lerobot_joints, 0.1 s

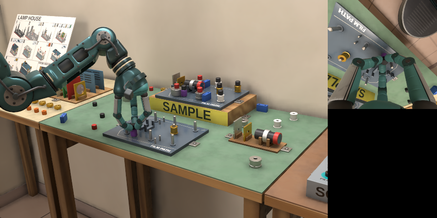R joints 30 18 99 -32 -91 -133, 425 -263 46, 1 -1 -100, -10 99 -1, 8, tips 0 -8 150, 14 8 151, -11 7 151. Torso joints 664. Base. Camera -397 -944 480, 77 54 -35, 56 -83 -6
{"j1.pos": 29.7, "j2.pos": 18.2, "j3.pos": 99.2, "j4.pos": -31.6, "j5.pos": -90.5, "j6.pos": -133.3, "grip.pos": 5, "thumb_x.pos": 0.0, "thumb_y.pos": -7.8, "thumb_z.pos": 150.0, "index_x.pos": 13.5, "index_y.pos": 7.8, "index_z.pos": 150.7, "middle_x.pos": -11.4, "middle_y.pos": 6.6, "middle_z.pos": 150.6, "t1.pos": 664.5, "forward.pos": 0.0, "left.pos": 0.0, "turn_left.pos": 0.0}

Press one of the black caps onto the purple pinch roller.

{"j1.pos": 29.5, "j2.pos": 18.1, "j3.pos": 99.1, "j4.pos": -31.5, "j5.pos": -91.2, "j6.pos": -133.5, "grip.pos": 12, "thumb_x.pos": 0.0, "thumb_y.pos": 13.1, "thumb_z.pos": 136.7, "index_x.pos": -16.6, "index_y.pos": -9.2, "index_z.pos": 128.7, "middle_x.pos": 17.7, "middle_y.pos": -9.9, "middle_z.pos": 127.8, "t1.pos": 663.3, "forward.pos": 0.0, "left.pos": 0.0, "turn_left.pos": 0.0}
